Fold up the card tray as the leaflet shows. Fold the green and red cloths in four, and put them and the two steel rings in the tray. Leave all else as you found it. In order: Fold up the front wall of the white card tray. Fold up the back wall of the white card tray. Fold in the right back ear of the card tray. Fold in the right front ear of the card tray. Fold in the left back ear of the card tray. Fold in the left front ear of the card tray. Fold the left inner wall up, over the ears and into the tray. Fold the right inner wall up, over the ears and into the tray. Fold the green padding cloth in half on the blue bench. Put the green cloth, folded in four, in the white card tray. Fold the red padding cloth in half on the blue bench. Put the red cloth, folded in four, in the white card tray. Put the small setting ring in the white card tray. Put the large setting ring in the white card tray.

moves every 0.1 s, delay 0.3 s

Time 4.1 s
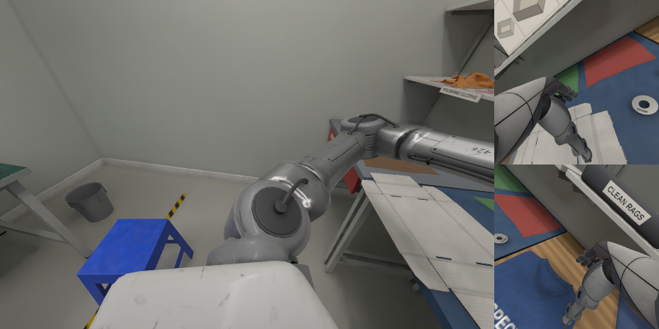C535 R635565139500600500600500507104t509490633i525612635m507613635r489613631e547540083 L634570274500600500400500494104t509510633i525388635m506387635r489387631e576547352 E586535

E493502
E473505
E444510
E412515
E383521
E360525
E345527
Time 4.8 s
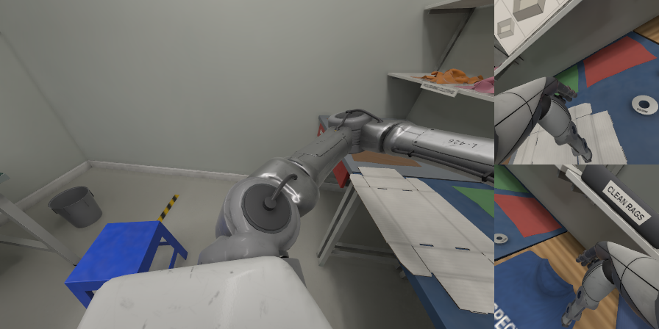C536 R643565152500600500599500516104t509490633i525612635m507613635r489613631e560540088 L630570287500600500401500484104t509510633i525388635m506387635r489387631e564546359 E581536

E340528
E343527
E355525
E376522
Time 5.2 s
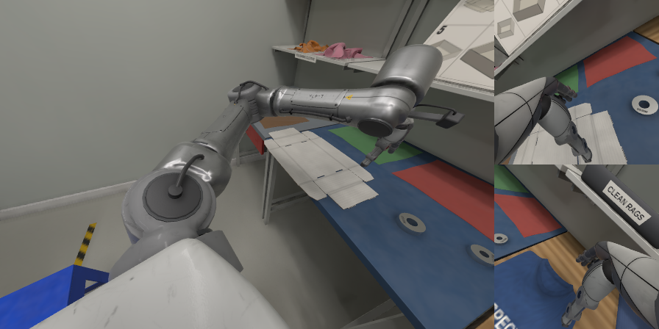C541 R662563239500600500576500565104t509490633i525612635m507613635r489613631e625537142 L580568347500600500424500435104t509510633i525388635m506387635r489387631e487544375 E549541

E404517
E438511
hold
hold
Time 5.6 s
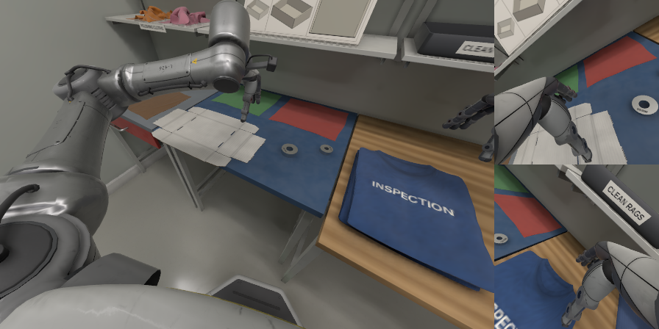C548 R624561337500600500522500597104t509490633i525612635m507613635r489613631e653535236 L494566374500600500478500403104t509510633i525388635m506387635r489387631e403542340 E512548

hold
hold
hold
hold
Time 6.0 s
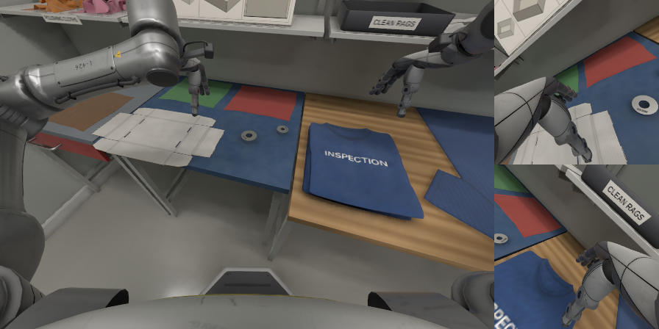C550 R599560361500600500501500600104t509490633i525612635m507613635r489613631e648535269 L464565371500600500499500400104t509510633i525388635m506387635r489387631e382542318 E500550

hold
B500502499
B501508498
B502517495
R497498499 L497500499 B503525493
B504533491
B505541489
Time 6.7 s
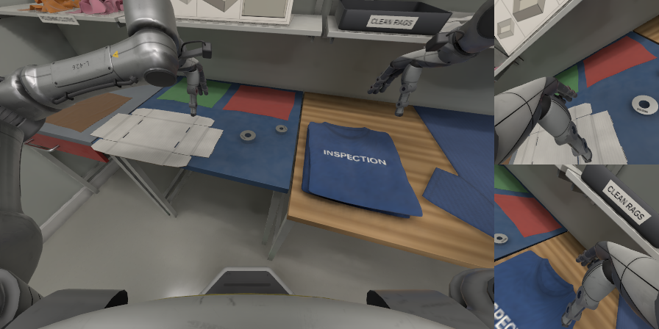C550 R598560362500600500501500600104t509490633i525612635m507613635r489613631e647535270 L463565370500600500499500400104t509510633i525388635m506387635r489387631e381542318 E500550

B506547486
B507553485
B508559484
B509564482
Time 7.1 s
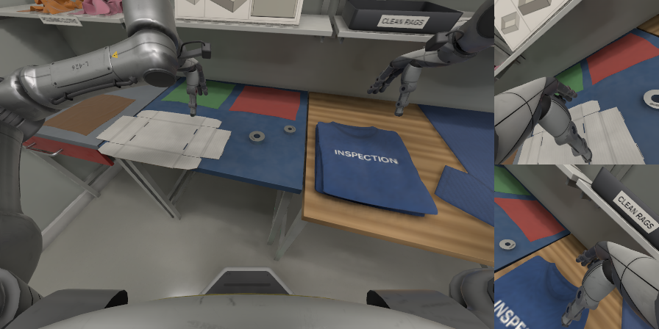C550 R598560362500600500501500600104t509490633i525612635m507613635r489613631e645535269 L463565370500600500499500400104t509510633i525388635m506387635r489387631e379542318 E500550

B509567481
B509569481
B509571480
B509572479
